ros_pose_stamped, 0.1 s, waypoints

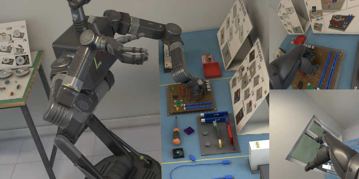R 457 -268 651, 87 49 1, 49 -87 -5, 96, tips 15 -12 123, 21 106 124, 4 106 125, -13 107 122, -28 104 102. L 457 209 47, 0 -1 -100, -28 -96 1, 11, tips 16 -28 124, 15 -66 126, 6 -43 74, -10 -40 66, -21 -39 59. Base. Camera 1125 -1438 1435, -43 68 -59, 89 43 -16
right_pose: {position: {x: 0.4569, y: -0.2682, z: 0.6510}, orientation: {x: -0.687, y: -0.160, z: -0.682, w: 0.196}}
right_gripper: {position: 0.0960}
right_thumb: {thumb_x: 0.0149, thumb_y: -0.0120, thumb_z: 0.1231}
right_index: {index_x: 0.0211, index_y: 0.1057, index_z: 0.1242}
right_middle: {middle_x: 0.0039, middle_y: 0.1063, middle_z: 0.1253}
right_ring: {ring_x: -0.0125, ring_y: 0.1067, ring_z: 0.1216}
right_little: {little_x: -0.0282, little_y: 0.1044, little_z: 0.1022}
left_pose: {position: {x: 0.4573, y: 0.2091, z: 0.0465}, orientation: {x: 0.990, y: -0.143, z: 0.001, w: 0.004}}
left_gripper: {position: 0.0114}
left_thumb: {thumb_x: 0.0156, thumb_y: -0.0282, thumb_z: 0.1242}
left_index: {index_x: 0.0153, index_y: -0.0659, index_z: 0.1257}
left_middle: {middle_x: 0.0064, middle_y: -0.0433, middle_z: 0.0743}
left_ring: {ring_x: -0.0101, ring_y: -0.0402, ring_z: 0.0662}
left_little: {little_x: -0.0211, little_y: -0.0393, little_z: 0.0594}
base: {forward: 0.0000, left: 0.0000, turn_left: 0.000}

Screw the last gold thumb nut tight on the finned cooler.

right_pose: {position: {x: 0.4568, y: -0.2683, z: 0.6507}, orientation: {x: -0.686, y: -0.161, z: -0.682, w: 0.195}}
left_pose: {position: {x: 0.4576, y: 0.2093, z: 0.0462}, orientation: {x: 0.967, y: -0.253, z: 0.004, w: 0.004}}
left_gripper: {position: 0.0000}
left_thumb: {thumb_x: 0.0154, thumb_y: -0.0342, thumb_z: 0.1230}
left_index: {index_x: 0.0164, index_y: -0.0582, index_z: 0.1237}
left_middle: {middle_x: 0.0064, middle_y: -0.0433, middle_z: 0.0723}
left_ring: {ring_x: -0.0101, ring_y: -0.0402, ring_z: 0.0642}
left_little: {little_x: -0.0211, little_y: -0.0393, little_z: 0.0574}
base: {forward: -0.0002, left: 0.0005, turn_left: 0.000}
